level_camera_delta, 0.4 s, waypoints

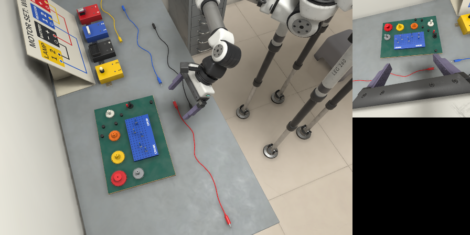R -3 785 451, -60 77 -23, -39 -4 92, 110. Base. Camera 1756, -2 89 45, 100 2 0

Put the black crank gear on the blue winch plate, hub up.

R454516505493513507500 B500500500
